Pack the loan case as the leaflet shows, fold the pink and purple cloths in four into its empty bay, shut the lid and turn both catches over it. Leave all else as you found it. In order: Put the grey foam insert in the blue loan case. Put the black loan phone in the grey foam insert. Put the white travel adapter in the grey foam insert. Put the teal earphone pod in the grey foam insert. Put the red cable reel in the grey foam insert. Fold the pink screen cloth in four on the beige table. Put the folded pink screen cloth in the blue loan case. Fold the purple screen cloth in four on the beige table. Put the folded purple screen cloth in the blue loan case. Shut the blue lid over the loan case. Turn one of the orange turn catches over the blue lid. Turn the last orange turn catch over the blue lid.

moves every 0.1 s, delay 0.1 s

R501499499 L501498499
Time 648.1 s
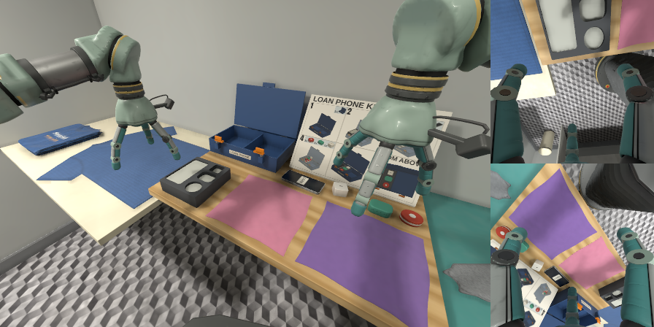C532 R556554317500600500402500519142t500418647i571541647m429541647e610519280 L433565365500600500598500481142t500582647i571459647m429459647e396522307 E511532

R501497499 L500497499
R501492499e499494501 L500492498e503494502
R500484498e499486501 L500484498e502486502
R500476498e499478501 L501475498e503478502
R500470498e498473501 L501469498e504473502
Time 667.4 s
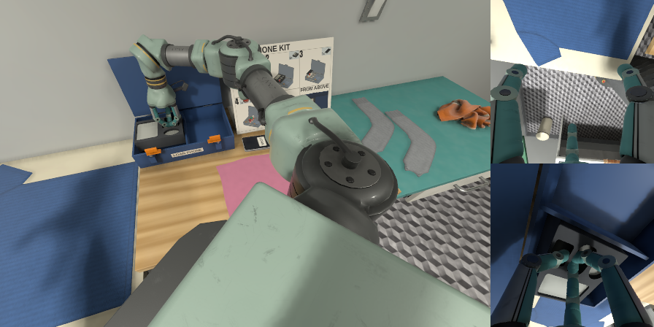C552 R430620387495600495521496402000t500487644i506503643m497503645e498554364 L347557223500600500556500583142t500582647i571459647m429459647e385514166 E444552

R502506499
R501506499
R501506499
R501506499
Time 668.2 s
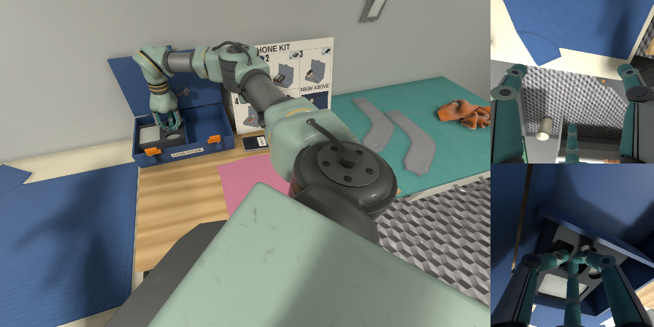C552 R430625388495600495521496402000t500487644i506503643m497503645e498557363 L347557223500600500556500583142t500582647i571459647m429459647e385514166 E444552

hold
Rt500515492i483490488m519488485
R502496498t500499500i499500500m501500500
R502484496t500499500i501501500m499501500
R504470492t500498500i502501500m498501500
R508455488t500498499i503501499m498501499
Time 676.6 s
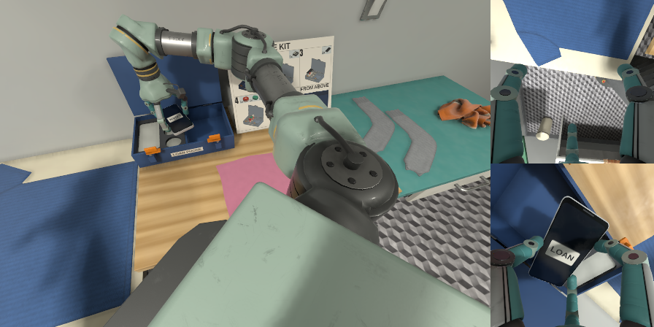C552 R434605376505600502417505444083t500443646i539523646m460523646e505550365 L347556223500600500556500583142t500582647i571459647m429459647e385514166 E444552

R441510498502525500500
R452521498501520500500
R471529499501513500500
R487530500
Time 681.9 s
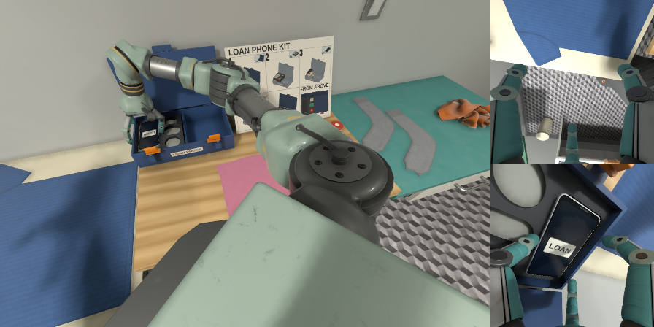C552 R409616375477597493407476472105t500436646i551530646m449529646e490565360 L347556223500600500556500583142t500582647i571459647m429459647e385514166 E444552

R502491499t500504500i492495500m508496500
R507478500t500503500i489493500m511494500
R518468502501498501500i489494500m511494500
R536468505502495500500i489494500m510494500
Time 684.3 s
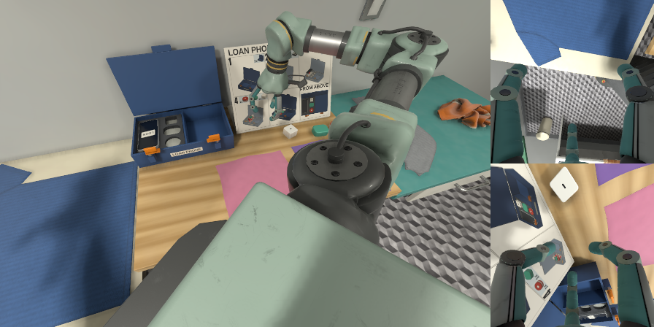C552 R522606389493600504444499417060t500462646i533519647m467519647e583546349 L346556223500600500556500583142t500582647i571459647m429459647e385514167 E444552

R563511506504489497500
R550525505503491498500
R533536503
R517538501501497499500
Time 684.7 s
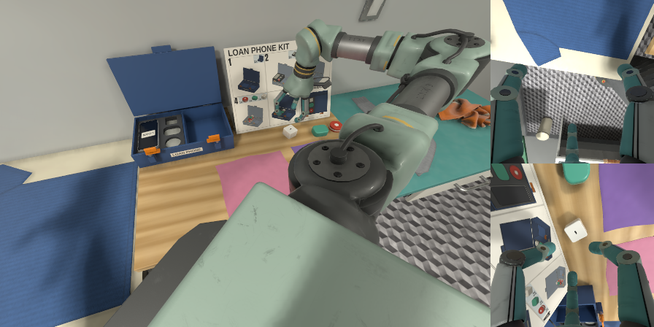C552 R542612392494600507455504411060t500462646i533519647m467519647e594544339 L346556223500600500556500583142t500582647i571459647m429459647e384514167 E444552

R506530499
R501517498
hold
hold
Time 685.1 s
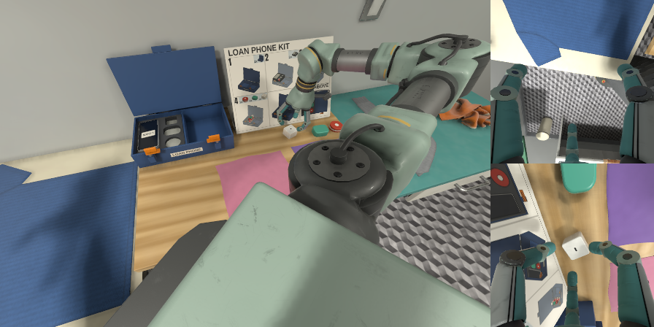C552 R545621392495600507456504410060t500462646i533519647m467519647e594545338 L346556223500600500556500583142t500582647i571459647m429459647e384514167 E444552

hold
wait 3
R499498499
R498498499
hold
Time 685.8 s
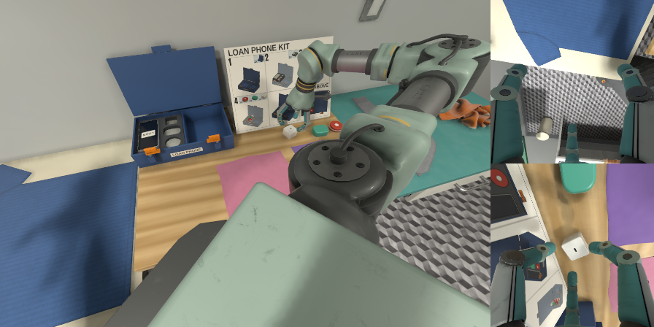C552 R545622392495600507456504410060t500462646i533519647m467519647e594545338 L346556223500600500556500583142t500582647i571459647m429459647e384514167 E444552

hold
hold
R500507499
R500516499
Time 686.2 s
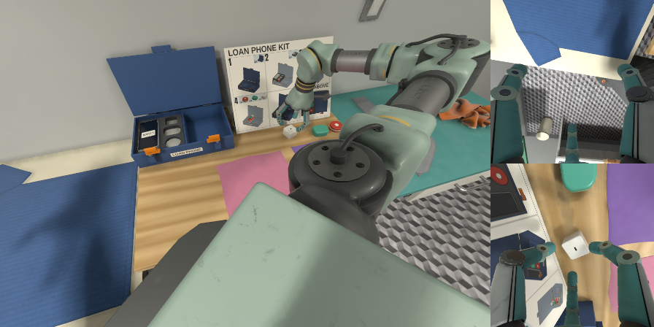C552 R544621392495600507456504410060t500462646i533519647m467519647e594545338 L346556223500600500556500583142t500582647i571459647m429459647e384514167 E444552

R499522499
R499520499
R499513498
R500506498
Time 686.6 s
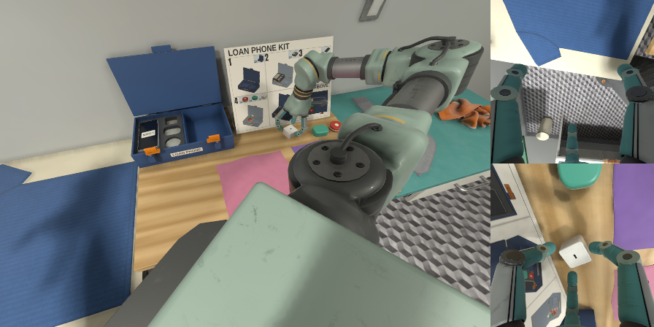C552 R544629392495600507456504410060t500462646i533519647m467519647e593546340 L346556223500600500556500583142t500582647i571459647m429459647e384514167 E444552

hold
hold
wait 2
Rt500504500i495497500m505497500
hold
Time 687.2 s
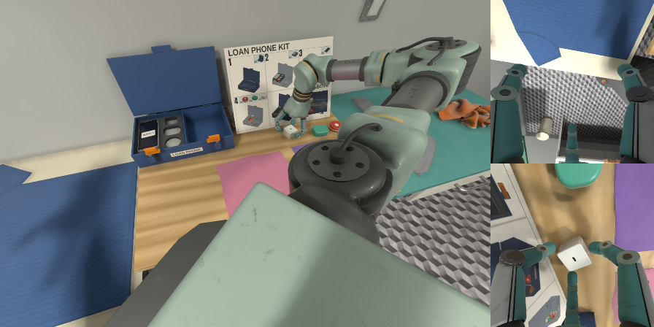C552 R544630392495600507456504410060t500462646i533519647m467519647e593546340 L346556223500600500556500583142t500582647i571459647m429459647e384514167 E444552

Rt500504500
Rt500504500i495497500m505497500
Rt500504500i495497500m505497500
Rt500504500
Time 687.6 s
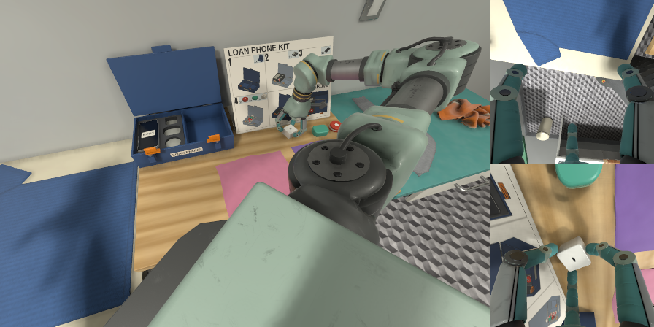C552 R544630392495600507456504410049t500467646i528516647m472516647e593546340 L346556223500600500556500583142t500582647i571459647m429459647e384514167 E444552

Rt500501500i497499499m503498499
Rt500505498i493496497m507496497
Rt500506498i491495496m509495496
hold
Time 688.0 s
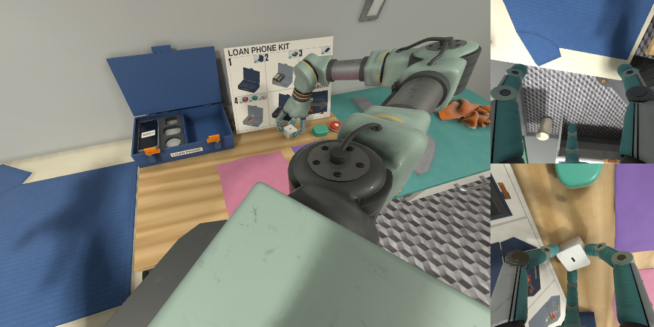C552 R544630392495600507456504410045t500468646i526515647m474515647e593546340 L346556223500600500556500583142t500582647i571459647m429459647e384514167 E444552

R501491499
R500477499e503501497
R500460499t500506498
R499446498
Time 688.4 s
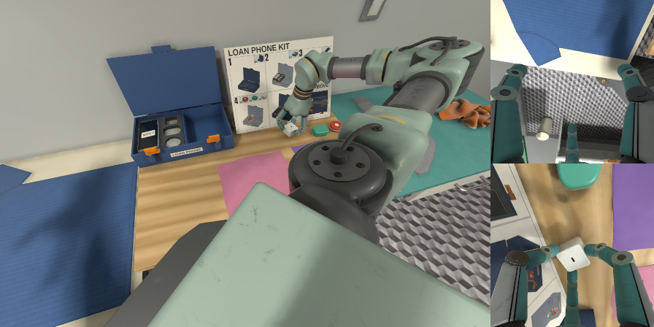C552 R544626392495600507456504410045t500468646i526515646m474515646e593546339 L346556223500600500556500583142t500582647i571459647m429459647e384514166 E444552

R493442497
R480444495500502500500
R463457493500503500500
R447474492500504500500
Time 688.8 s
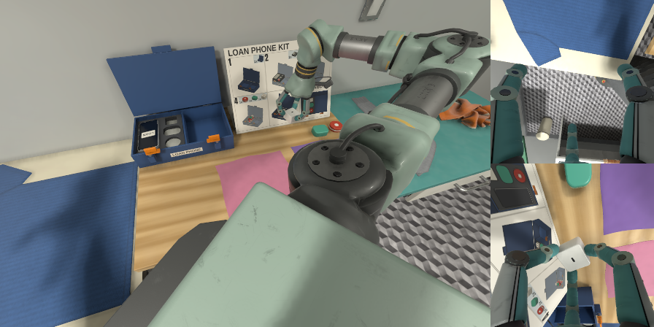C552 R540608392495600508455505411045t500468646i526515646m474515646e594543338 L346556223500600500556500583142t500582647i571459647m429459647e384514167 E444552

R438488491499505500500
R434496491499505500500
R433498491500505500500
R434499492500505500500
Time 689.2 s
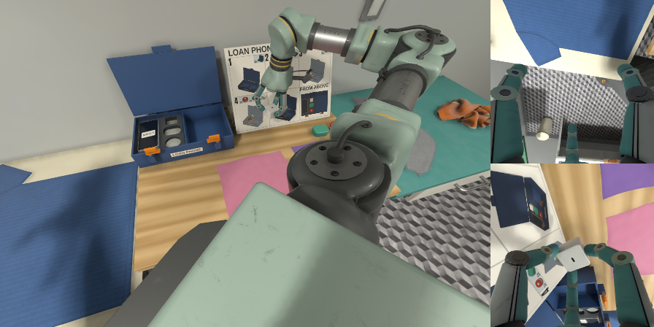C552 R520603389496600507450504413045t500468646i526515646m474515646e585545347 L346556223500600500556500583142t500582647i571459647m429459647e385514167 E444552

R434498494500505501500
R434498497500506501500
R433498499501505501500
R433499500501505500500
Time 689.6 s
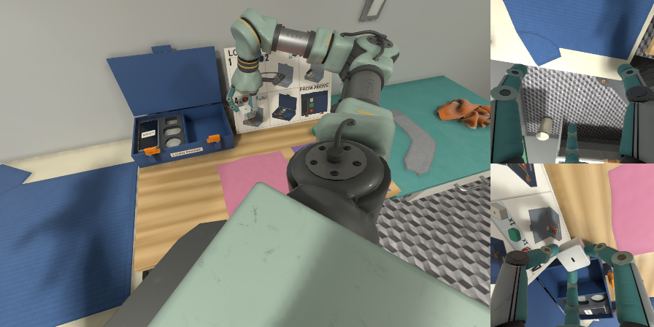C552 R497603388496600507445504417045t500468646i526515646m474515646e568551358 L346556223500600500556500583142t500582647i571459647m429459647e385514166 E444552

R433498502500505500500
R433498504500505500500i493495497m507495497e430508518
R434498506500505500500
R434498507501505500500
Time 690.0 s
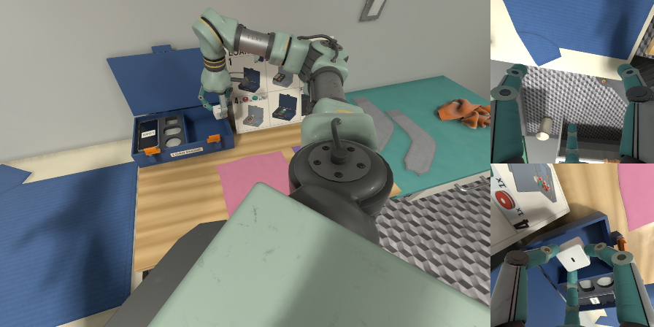C552 R474603389497600507440504420045t500468646i526514646m474515646e547555366 L346556223500600500556500583142t500582647i571459647m429459647e385513166 E444552

R434497509501505501500
R434498510501505501500
R435499512501505501500
R436499513501504500500
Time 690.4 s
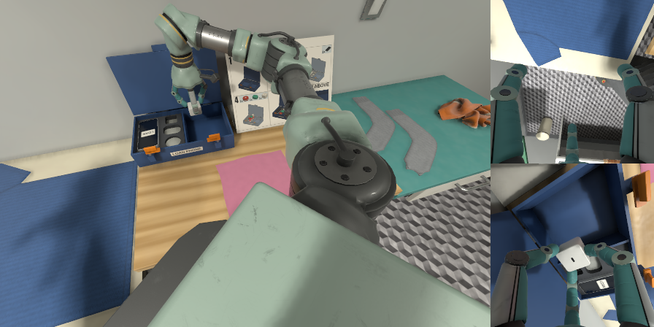C552 R452602392497600508435504424045t500468646i526514646m474515646e524555368 L346555223500600500556500583142t500582647i571459647m429459647e385513166 E444552

R440504512501504500500
R446513511500504500500
R461523507
R478529504e467509487
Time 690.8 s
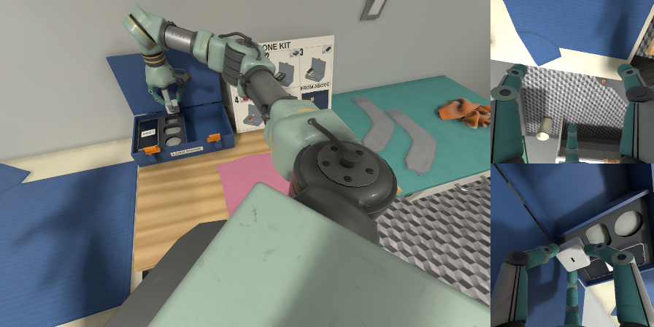C552 R432605397498600508432504427045t500468646i526514646m474515646e500554364 L347555223500600500556500583142t500582647i571459647m429459647e386513166 E444552

R493525501e487510493
R501515500
R502505500501500501500
R502501500
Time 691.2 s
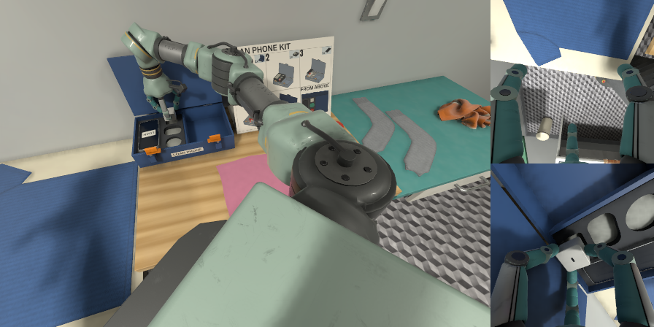C552 R428614398498600508431504427045t500468646i526514646m474515646e493558361 L347556223500600500556500583142t500582647i571459647m429459647e386514166 E444552

R501499499
hold
hold
hold
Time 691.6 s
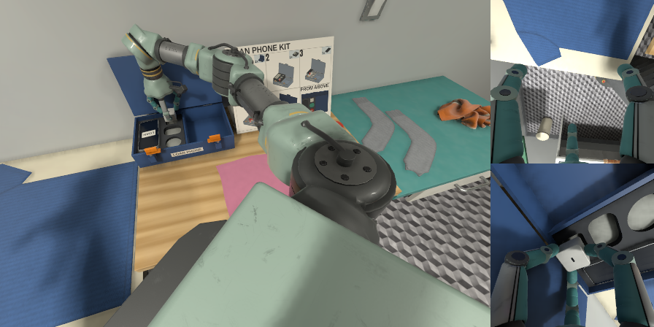C552 R428614398497600508431504428045t500468646i526514646m474515646e493559361 L347556223500600500556500583142t500582647i571459647m429459647e386514166 E444552

hold
R503498499
hold
hold
hold
